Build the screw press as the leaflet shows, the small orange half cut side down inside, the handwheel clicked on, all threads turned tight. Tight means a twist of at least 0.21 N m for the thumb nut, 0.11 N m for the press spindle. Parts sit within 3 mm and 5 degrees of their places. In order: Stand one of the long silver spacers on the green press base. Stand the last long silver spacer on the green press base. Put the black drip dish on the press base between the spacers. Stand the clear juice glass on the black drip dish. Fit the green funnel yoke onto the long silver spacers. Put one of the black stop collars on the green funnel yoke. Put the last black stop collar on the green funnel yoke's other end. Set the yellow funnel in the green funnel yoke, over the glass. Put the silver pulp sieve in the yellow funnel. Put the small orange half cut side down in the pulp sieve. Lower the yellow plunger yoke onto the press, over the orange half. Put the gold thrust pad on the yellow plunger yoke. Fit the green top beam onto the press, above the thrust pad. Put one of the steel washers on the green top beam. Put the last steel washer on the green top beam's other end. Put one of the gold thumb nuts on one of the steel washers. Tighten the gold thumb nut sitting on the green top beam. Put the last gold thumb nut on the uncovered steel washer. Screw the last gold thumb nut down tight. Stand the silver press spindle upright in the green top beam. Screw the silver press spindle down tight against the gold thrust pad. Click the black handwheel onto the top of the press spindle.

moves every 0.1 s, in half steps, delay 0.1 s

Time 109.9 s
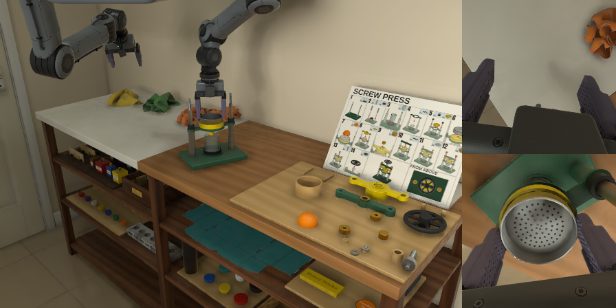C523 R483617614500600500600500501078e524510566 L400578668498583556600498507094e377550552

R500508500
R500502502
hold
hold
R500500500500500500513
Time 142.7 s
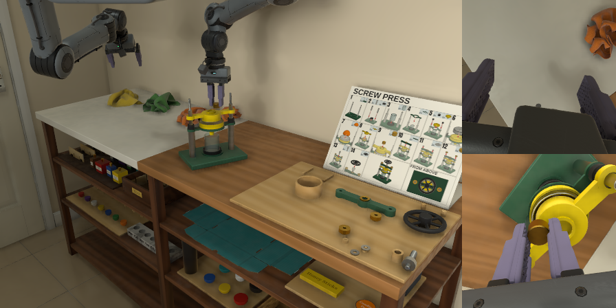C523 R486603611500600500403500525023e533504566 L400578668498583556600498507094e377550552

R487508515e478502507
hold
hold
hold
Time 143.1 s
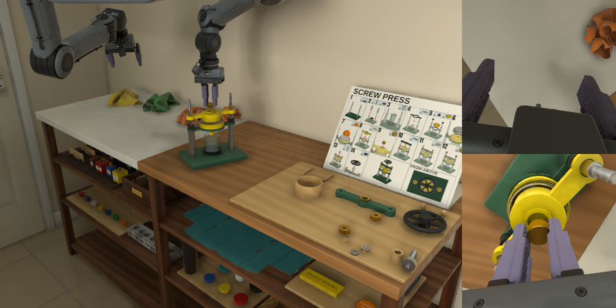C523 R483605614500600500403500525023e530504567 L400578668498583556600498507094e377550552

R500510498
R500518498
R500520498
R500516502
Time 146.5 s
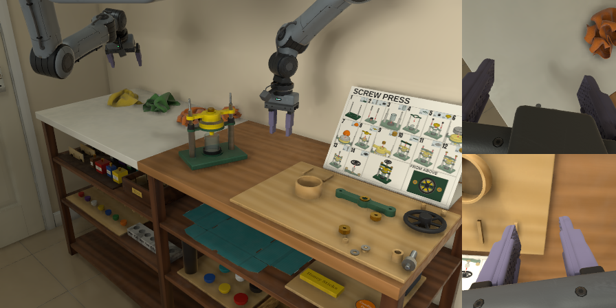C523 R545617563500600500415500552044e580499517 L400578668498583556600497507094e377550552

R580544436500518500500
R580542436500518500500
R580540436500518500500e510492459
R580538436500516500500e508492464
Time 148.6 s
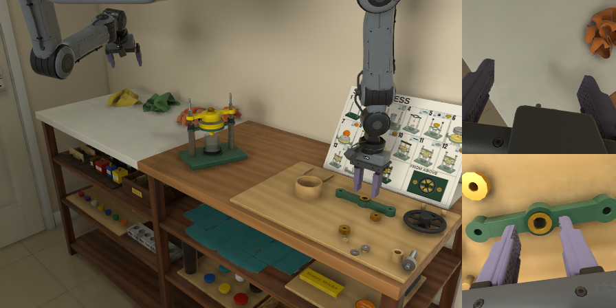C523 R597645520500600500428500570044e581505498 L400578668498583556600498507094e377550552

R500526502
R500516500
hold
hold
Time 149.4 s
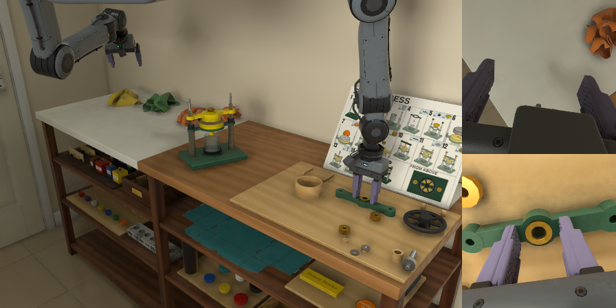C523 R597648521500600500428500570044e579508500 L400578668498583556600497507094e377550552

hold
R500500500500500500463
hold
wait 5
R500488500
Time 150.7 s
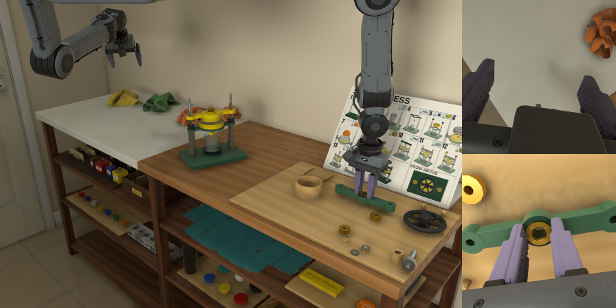C523 R596641522501600500428500570027e583499496 L400578668498583556600497507094e377550552

R445438551
R430448562500492502500e508476508
R426456564500482502500e505484520
R424462566500476500500
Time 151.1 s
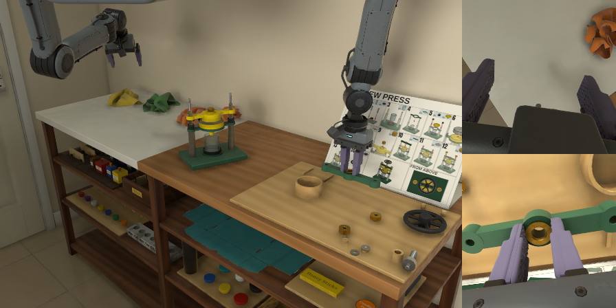C523 R583628533500600500425500566027e585493496 L400578668498583556600497507094e377550552

R424466566500476500500
R422466566500474500500
R422464568500472500500
R422462566500472500500
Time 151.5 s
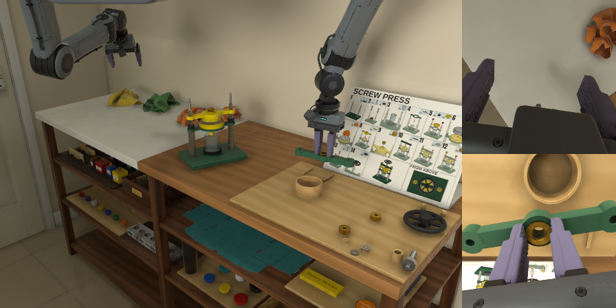C523 R566620547501600500414500550027e584494503 L400578668498583556600498507094e377550552

R424462564500472502500
R424460562498470502500e487504559
R424456562500470500500e484500565
R424454564500470500500
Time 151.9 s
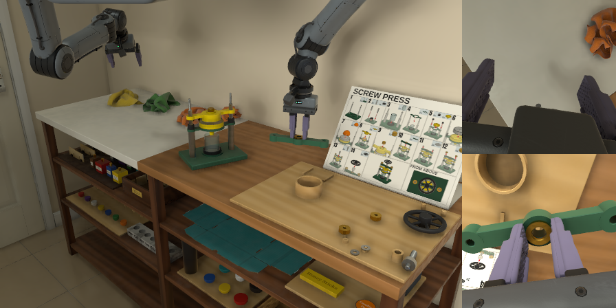C523 R549612561500600500405500530027e582495516 L400578668498583556600498507094e377550552

R425454558500470500500
R424452560500470500500
R424452560500470500500
R424452560500470500500
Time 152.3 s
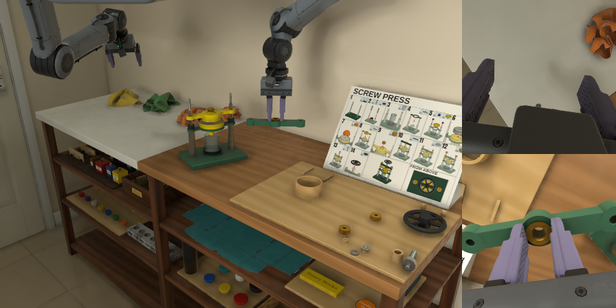C523 R533601575500600500400500507027e576496530 L400578668498583556600498507094e377550552

R424452560500470500500e459486578
R424454560500472500500
R422458560500472500500
R418462561500472500500e439480579
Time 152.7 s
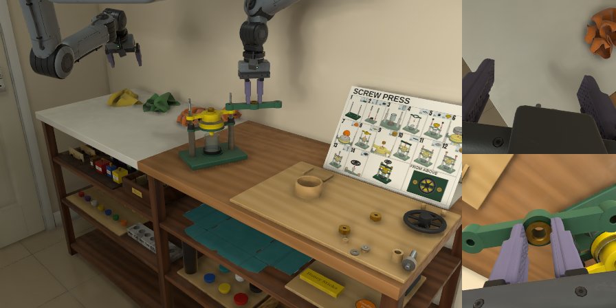C523 R516591588500600500401500485027e566493547 L400578668498583556600498507094e377550552

R420466564500474500500e431466582
R420476568500476500500
R420486566500476500500
R422498564500482500500
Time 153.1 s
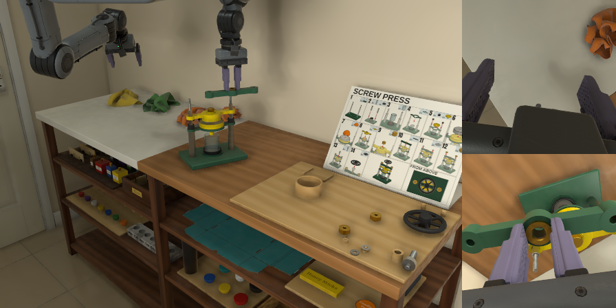C523 R498585602500600500406500465027e549489563 L400578668498583556600498507094e377550552

R430506560500488500500
R447512543
R468512528502498500500
R487508513
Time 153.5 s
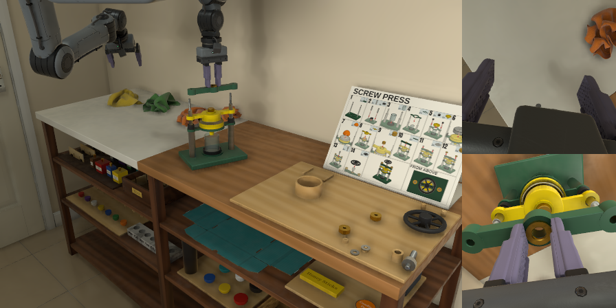C523 R484587613500600499409500458027e535491570 L400578668498583556600498507094e377550552

hold
hold
R500510500
R500520500
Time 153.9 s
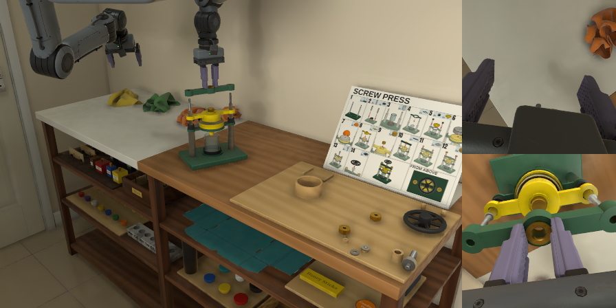C523 R483588614500600500409500458027e534492570 L400578668498583556600497507094e377550552

R500522500
R502520500
R502532500e492510500
R500544500
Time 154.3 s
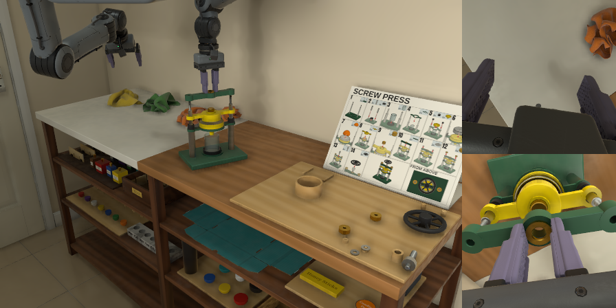C523 R483594614500600500409500458027e533494570 L400578668498583556600497507094e377550552

R500538500
R500524500
R500510502
hold
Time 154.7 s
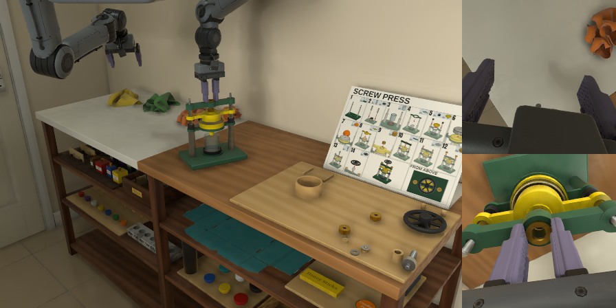C523 R484601614500600500409500458027e531497570 L400578668498583556600498507094e377550552

hold
R500500500500500500513
hold
hold
hold
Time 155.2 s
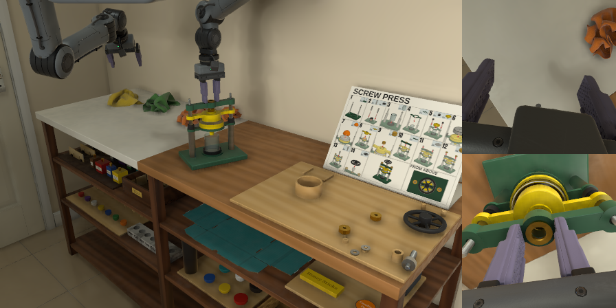C523 R483601614500600500409500458040e531497570 L400578668498583556600497507094e377550552

hold
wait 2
R500484500
R502470496
R511472483
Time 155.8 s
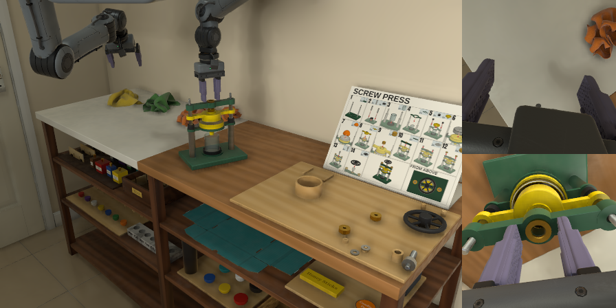C523 R483598614500600500409500458040e532496570 L400578668498583556600497507094e377550552

R522486463
R537496440
R551500421500500500497e578494460
R555502411
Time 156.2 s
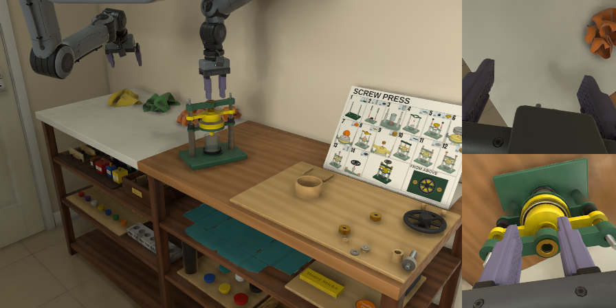C523 R491596601500600501409501458040e545495564 L400578668498583556600497507094e377550552

R555504409
R557508407500506500500
R557510407500512500500
R557510407498518502500
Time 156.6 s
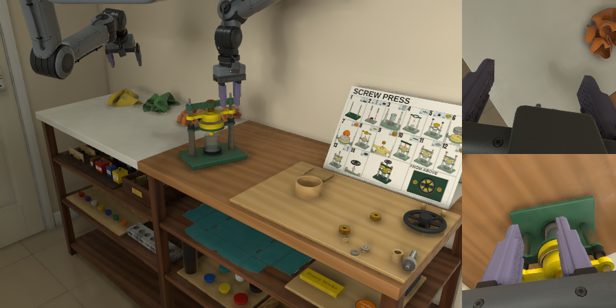C523 R504597581500600501408501462037e562495550 L400578668498583556600497507094e377550552

R557512407498524502500e562496425
R557512409500528500500
R555514409500530500500
R557518409498532500500
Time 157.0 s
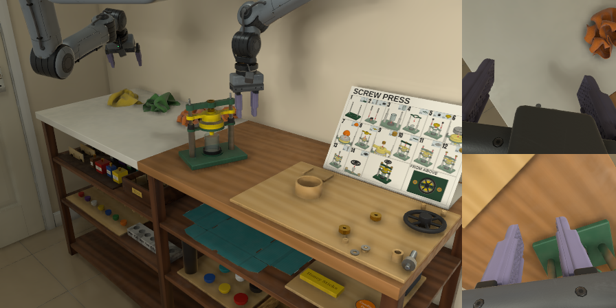C523 R516600561500600501402500481037e575495532 L400578668498583556600497507094e377550552

R557520409498532500500
R557522411500532500500
R557528411500532500500
R555536415500534500500e523482413
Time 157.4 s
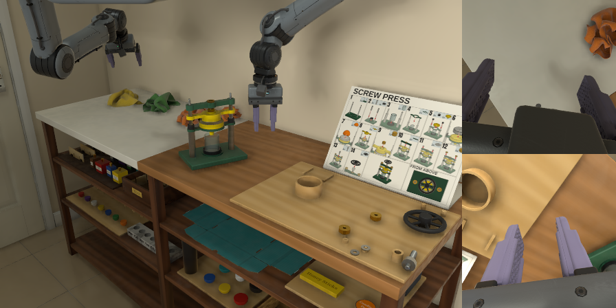C523 R529605541500600500400500506037e584493511 L400578668498583556600497507094e377550552

R555544419500534500500
R554550423500534500500
R555554421500534500500
R554552423502532500500
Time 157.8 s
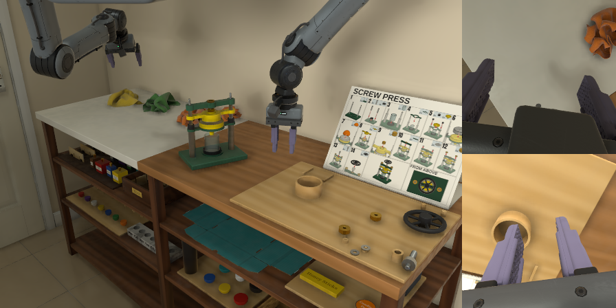C523 R541616524500600500405500532037e586490495 L400578668498583556600497507094e377550552

R557548421500532500500
R557544421500532500500
R559542419500530500500
R559542417500528500500
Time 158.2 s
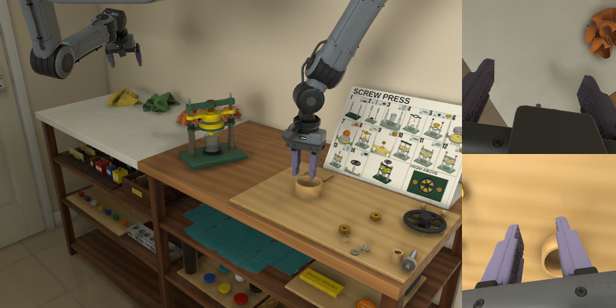C523 R554626506500600499416500554037e586489487 L400578668498583556600497507094e377550552

R559540417502528500500
R557538417502524500500
R557536417500520500500
R557536419500512500500
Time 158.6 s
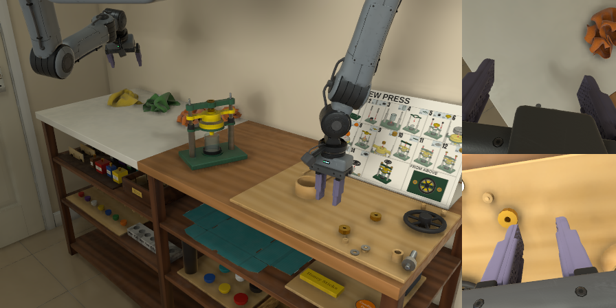C523 R567635488500600500427500569037e585491483 L400578668498583556600497507094e377550552

R559536419
R557534421e489530487
R550532427
R537526444
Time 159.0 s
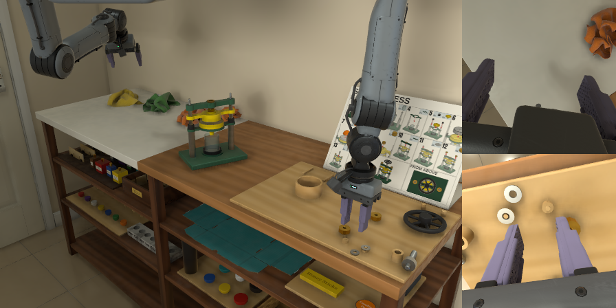C523 R579642470500600500428500570037e583498481 L400578668498583556600497507094e377550552

R524520467
R513510485
hold
hold
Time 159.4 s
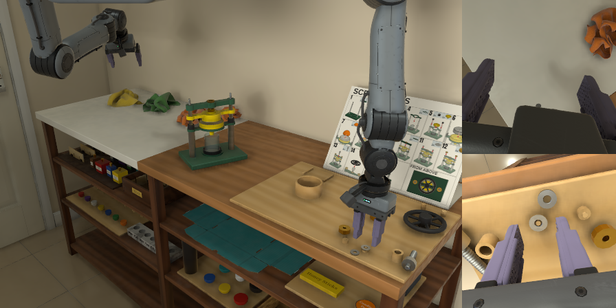C523 R582645466500600500428500570037e581501481 L400578668498583556600497507094e377550552

hold
R500512500
R500524500
R496528500
R498524500
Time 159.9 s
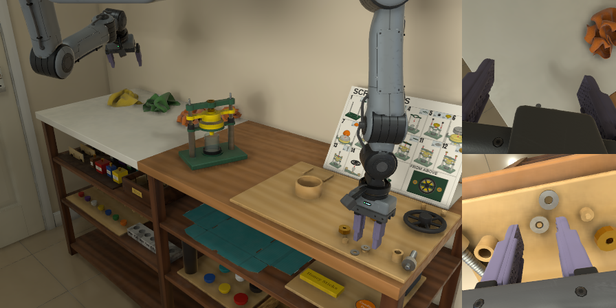C523 R582648466500600500429500570037e580505481 L400578668498583556600498507094e377550552

R500514500
hold
hold
R500500500500500500463
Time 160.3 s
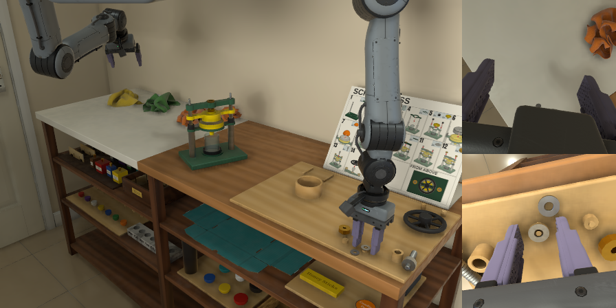C523 R582651466500600500428500570037e579507482 L400578668498583556600497507094e377550552

hold
hold
hold
hold
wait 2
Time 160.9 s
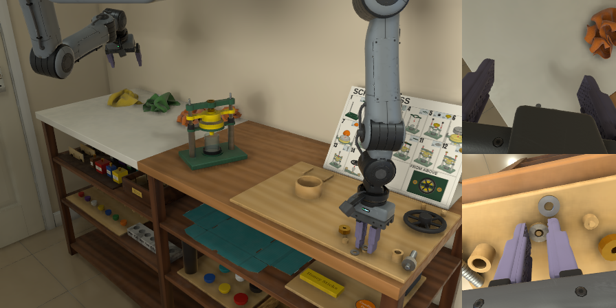C523 R582651466500600500428500570021e579507482 L400578668498583556600497507094e377550552

hold
R500488500
R498476504500498500500
R489468517500492500500
R474464533500486500500
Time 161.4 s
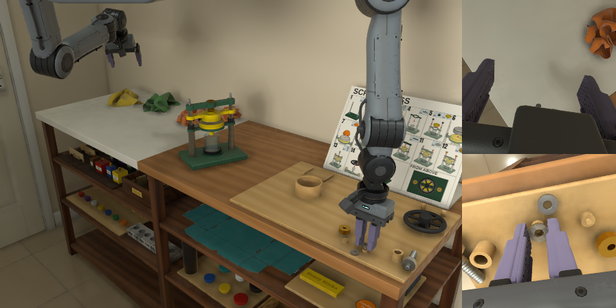C523 R582647466500600500427500569021e581502481 L400578668498583556600497507094e377550552

R455460554500480500500
R442458571500474500500
R437458581500470500500
R435458582500470502500
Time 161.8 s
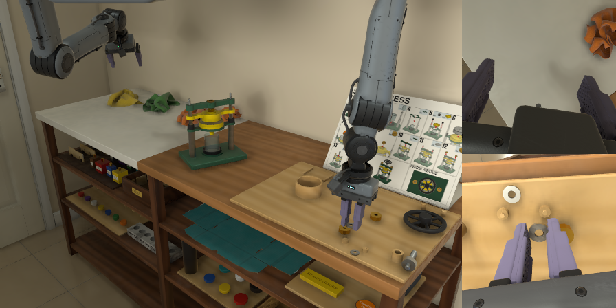C523 R571638479501600500417500556021e584493481 L400578668498583556600497507094e377550552

R435458580498468502500
R435460580500466500500e507484518
R437460583500466500500e505492520
R437458583500466500500e503498520
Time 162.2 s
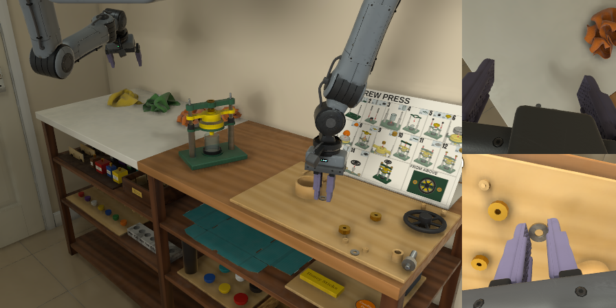C523 R557629497500600500406500533021e586489484 L400578668498583556600498507094e377550552

R437456581500464500500
R437456583500464500500
R439456583500462500500
R441456583500462500500
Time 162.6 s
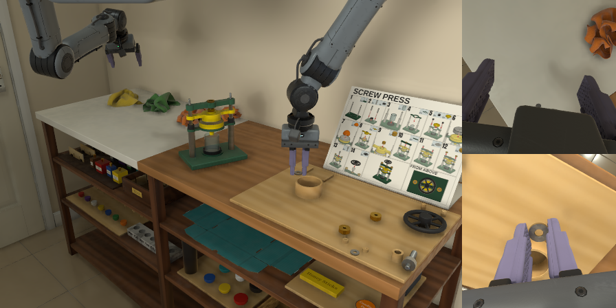C523 R543619515500600500400500506021e586491491 L400578668498583556600498507094e377550552

R441456583498462500500
R439454583498462500500
R441454583500462500500e487516585
R441454583500462500500
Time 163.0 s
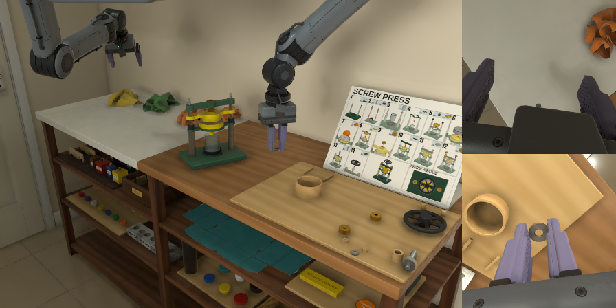C523 R530609534500600500403500476021e584495506 L400578668498583556600498507094e377550552

R441456583500462500500
R437458583498462500500
R437458583498462500500
R437460585500464500500
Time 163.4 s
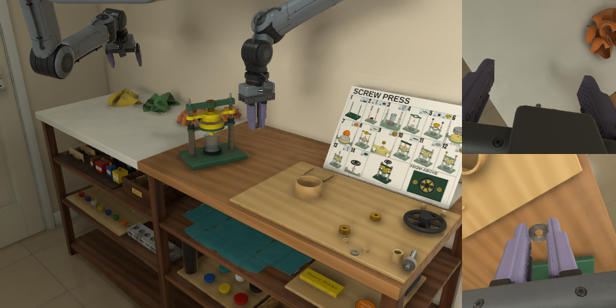C523 R516599552500600500414500449021e577498527 L400578668498583556600498507094e377550552

R435464582500464500500e448494597
R431468582500464500500e440488597
R429472584500464500500e432476598
R429478582500464500500e429474590
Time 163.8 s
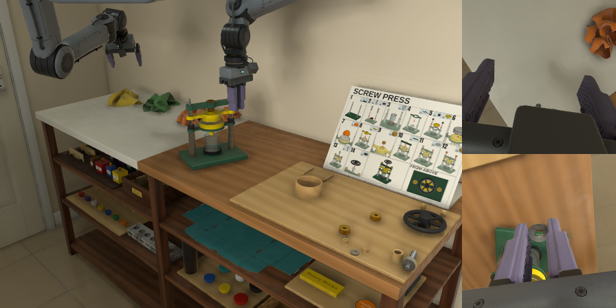C523 R502591570500600500431500427021e563495549 L400578668498583556600498507094e377550552

R427486582500466500500e423480580
R421492580500468500500e415472577
R419498580502468500500e410476569
R421502578502468500500e409490555
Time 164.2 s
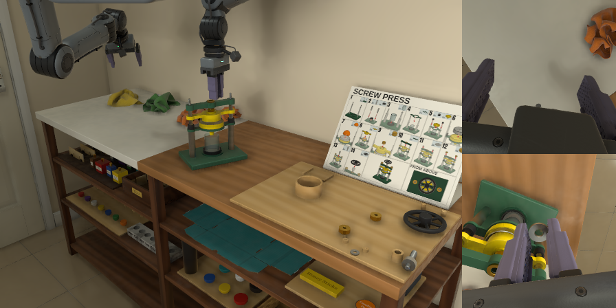C523 R485589588500600500453500412021e545490566 L400578668498583556600498507094e377550552

R422508572500472500500e409500543
R428512564500476500500e410506535
R445516547502482500500e431508522
R466514530502488500500e455504511
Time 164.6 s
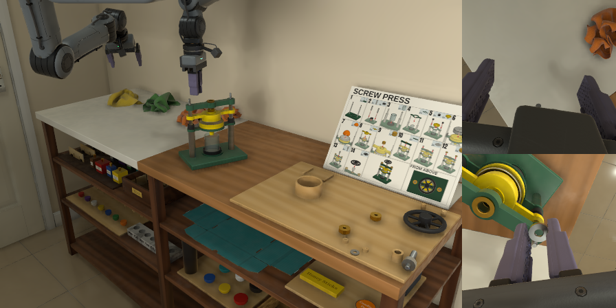C523 R469591603500600500471500404021e526490573 L400578668498583556600498507094e377550552

R485508515
R494502504500498502500
hold
hold
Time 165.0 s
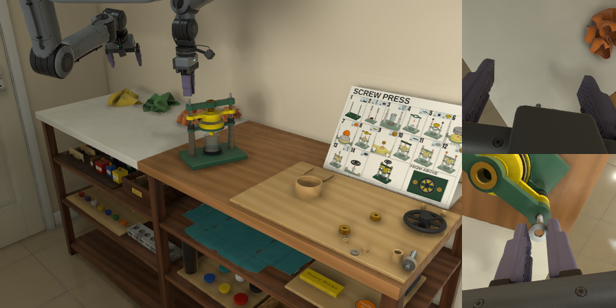C523 R465592606500600500475500403021e523491574 L400578668498583556600498507094e377550552

R502512500
R502524500
R500528500
R500526502
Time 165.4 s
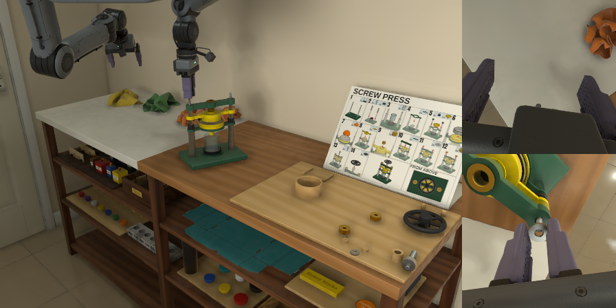C523 R466596606500600500475500403021e522493574 L400578668498583556600497507094e377550552

R500526500
R500524500
R500514500
hold
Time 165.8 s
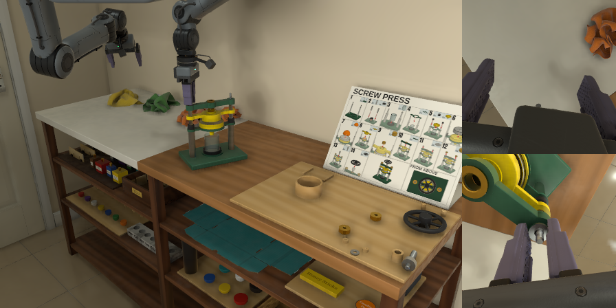C523 R466601606500600500475500403021e521496573 L400578668498583556600498507094e377550552

hold
R500500500500500500513
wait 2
R500498500
hold
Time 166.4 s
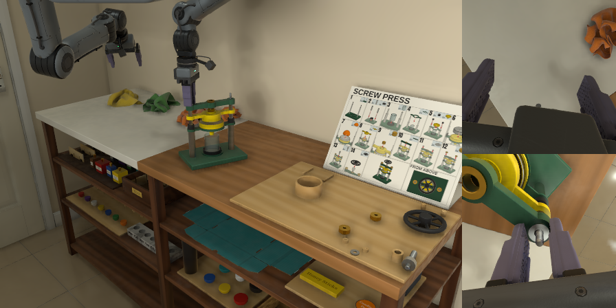C523 R466601606500600500475500403034e521496573 L400578668498583556600497507094e377550552

hold
hold
hold
R500486500
R502468498500502500500
